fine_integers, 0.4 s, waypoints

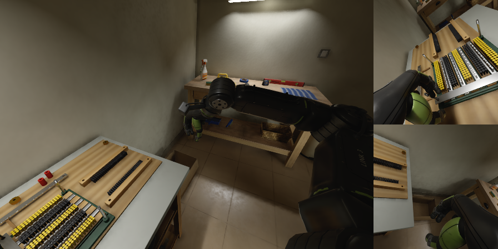R 467 -284 261, -1 0 -100, 100 0 -1, 30, tips 15 24 124, 24 69 125, 6 69 125, -10 40 66, -21 39 59. L 493 368 128, -2 -2 -100, -73 69 0, 31, tips 15 -24 124, 24 -70 126, 6 -70 125, -10 -41 64, -22 -40 58. Base. Camera 100 -44 590, 73 -42 -54, -50 -87 0
46711,-28409,26075,-22194,-22172,94,2995,1497,2412,12416,2377,6893,12505,642,6921,12538,-964,4018,6631,-2130,3877,5923,49296,36842,12841,12303,-28656,180,3069,1473,-2393,12431,2379,-6965,12562,591,-6958,12531,-1014,-4061,6439,-2192,-4003,5784,0,0,0

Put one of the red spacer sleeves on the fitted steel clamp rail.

46704,-28411,26199,-22201,-22183,76,3006,1549,2458,12406,2375,6899,12503,640,6928,12535,-965,4023,6646,-2112,3874,5920,53562,44664,13101,15385,-27294,72,3016,1486,-2394,12440,2383,-6966,12565,592,-6984,12527,-1013,-4046,6619,-2126,-3938,5928,0,5,4
